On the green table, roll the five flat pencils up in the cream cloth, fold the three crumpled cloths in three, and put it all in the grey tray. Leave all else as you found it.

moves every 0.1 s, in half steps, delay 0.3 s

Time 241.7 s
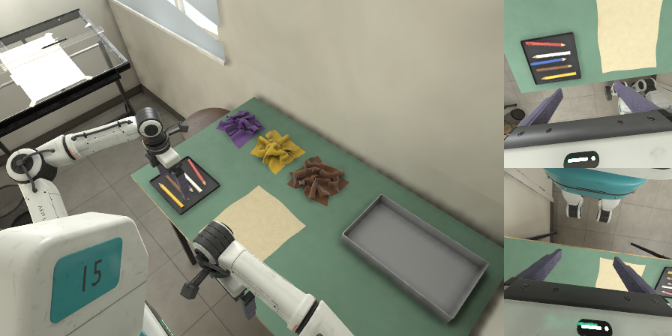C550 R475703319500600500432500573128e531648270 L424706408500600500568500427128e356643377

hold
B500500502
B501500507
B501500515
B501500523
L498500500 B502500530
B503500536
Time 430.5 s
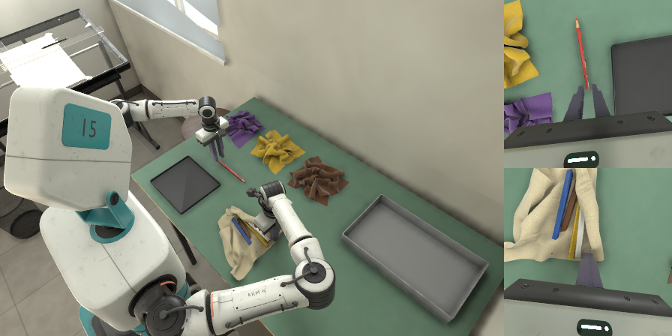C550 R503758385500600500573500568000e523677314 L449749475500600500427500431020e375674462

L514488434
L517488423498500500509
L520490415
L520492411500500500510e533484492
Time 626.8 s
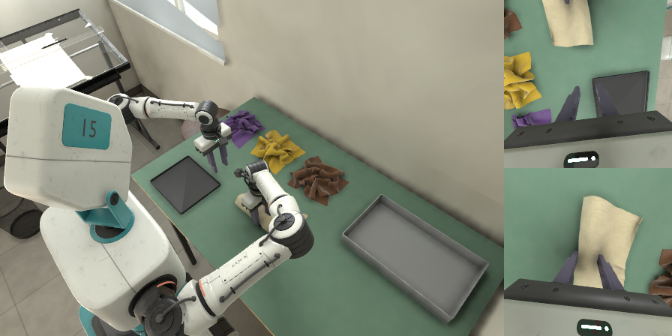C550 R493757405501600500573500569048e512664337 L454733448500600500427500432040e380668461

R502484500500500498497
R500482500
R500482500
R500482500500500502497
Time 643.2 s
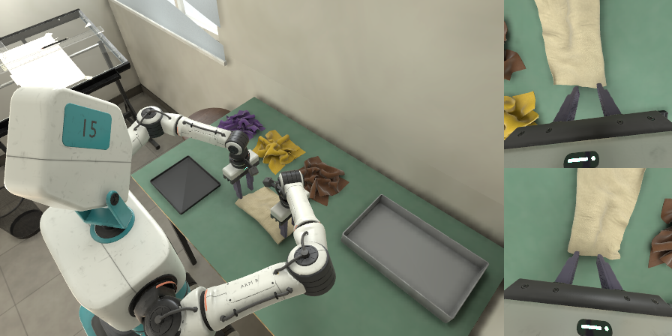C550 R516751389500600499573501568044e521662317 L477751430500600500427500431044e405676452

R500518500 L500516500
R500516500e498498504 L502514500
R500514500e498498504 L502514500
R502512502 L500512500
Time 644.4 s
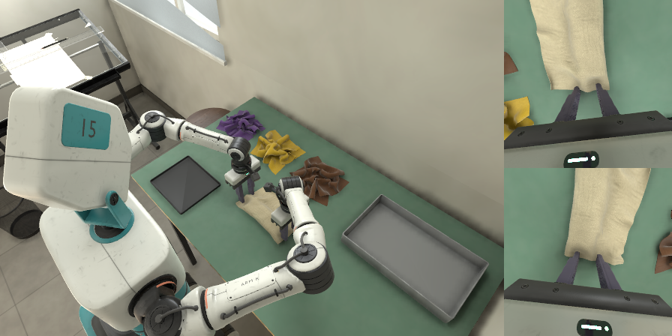C550 R516758389499600500573501568041e521665319 L478758430500600500427500431040e407680451

hold
hold
R500504500500500500496 L500504500500500500496
hold
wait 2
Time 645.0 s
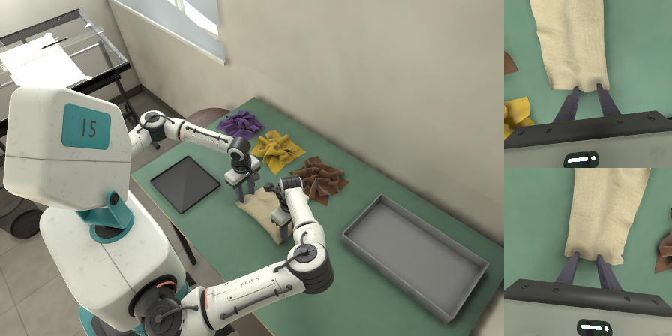C550 R516758389500600500573501568043e521665319 L478758430500600500427500431043e407680451

hold
R500504500
R500504500500500498497 L500504502500500500497
L500504500
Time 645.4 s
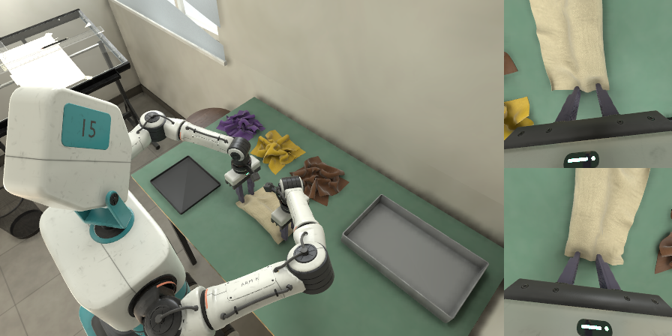C550 R516758389499600500573501568039e521665319 L478758430500600500427500431039e407680451

R500504500 L500504500502500500497
L500504502502500500490
hold
L500504502500500500509
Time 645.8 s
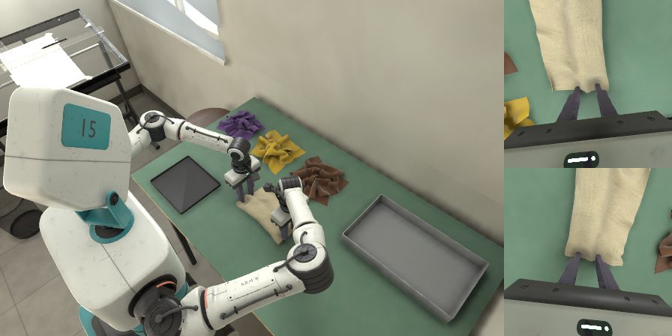C550 R516758389500600500573500568036e521665319 L478758430500600500427500431034e406680451

hold
hold
hold
hold
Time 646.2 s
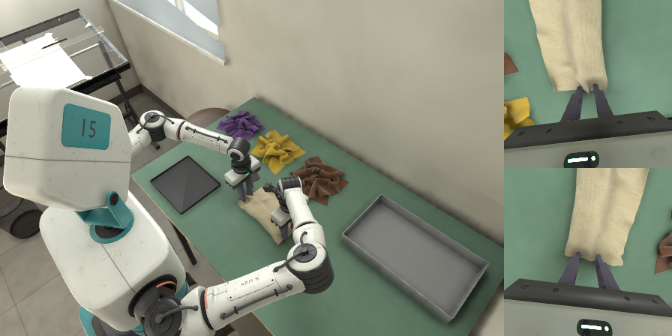C550 R516758389500600500573500568036e521665319 L478758430500600500427500432026e406680451

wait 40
R500504500500500500496 L500504500500500500497
hold
hold
hold
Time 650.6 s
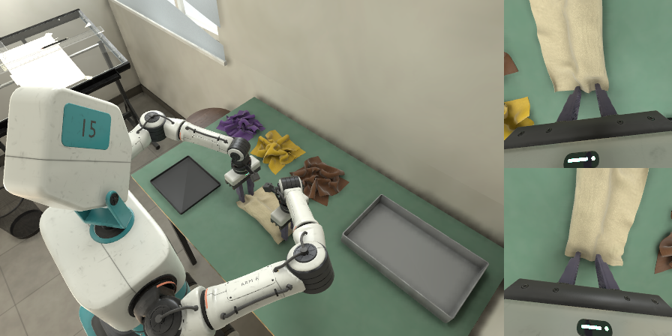C550 R516758389500600500573500568036e521665319 L478758430500600500427500432035e406680452

L500504500500500500497
L500504500500500500490
hold
L500504502500500500509
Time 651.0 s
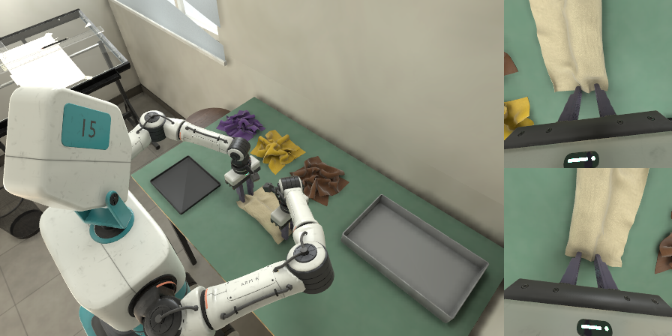C550 R516758389500600500573500568032e521665319 L478758430500600500427500432030e406680452

hold
hold
hold
R500504500
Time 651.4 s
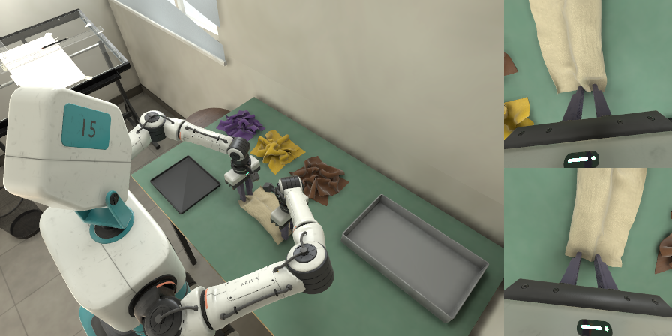C550 R516758389500600500573500568032e521665319 L478758430500600500427500432023e406680452

R500504500500500500496 L500504500502500502497
hold
L498504500500500500500
R500504502
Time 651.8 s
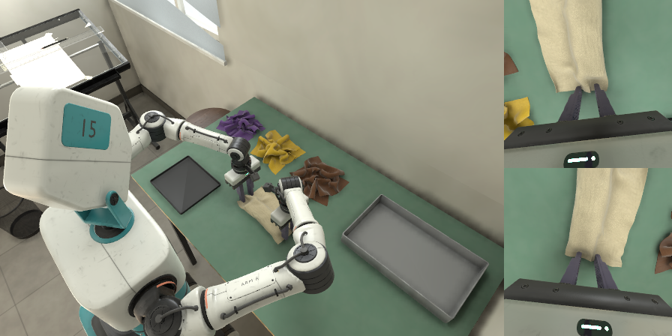C550 R516758389500600500573500568032e521665319 L478758430500600500427500432032e406680452

hold
hold
hold
hold
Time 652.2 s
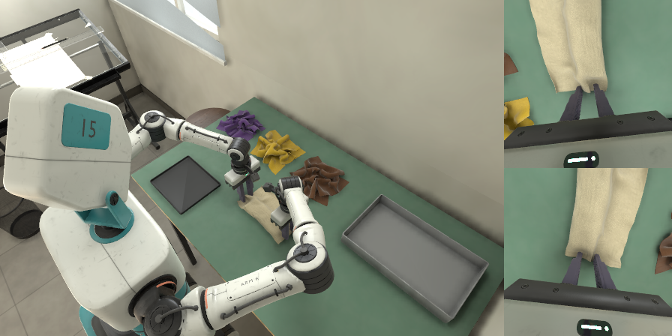C550 R516758389500600499573501569029e521665319 L478758430500600500427501432029e406680452

hold
hold
hold
hold
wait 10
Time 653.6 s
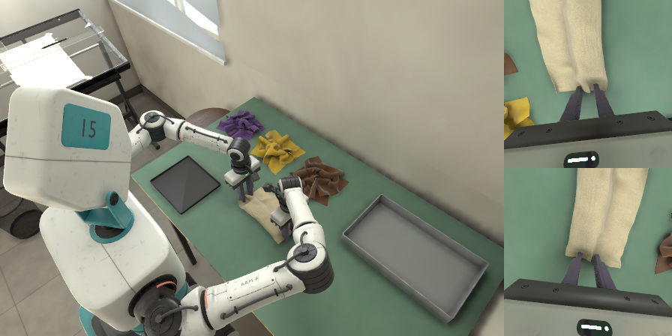C550 R516758389500600499573501569029e521665319 L478758430500600500427500432029e406680452

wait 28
R500504500502500500496 L500504500500500500496
hold
R500504502
hold
hold
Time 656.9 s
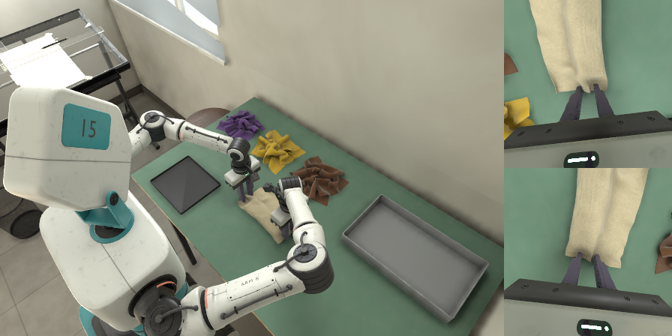C550 R516758389500600500573501569029e521665318 L478758430501600500427501432029e406680452

hold
R500504500500500500496 L500504500500500502496
hold
R498504500
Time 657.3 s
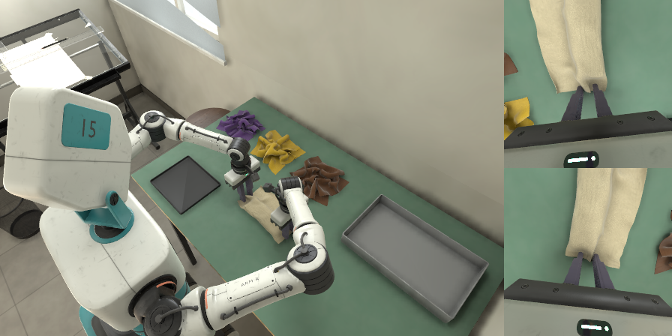C550 R516758389500600500573500569025e521665318 L478758430501600500427500432025e406680452

hold
R498504500500500500496 L500504502502500500496
L500504500
hold
hold
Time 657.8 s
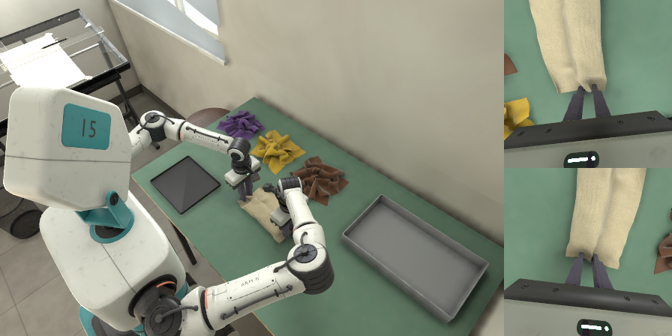C550 R516758389500600500573500569021e521665318 L478758430500600500427500432021e407680451

R498504498498500500496 L500504500500500500496
hold
hold
R498504500500500500496 L500504500500500500496
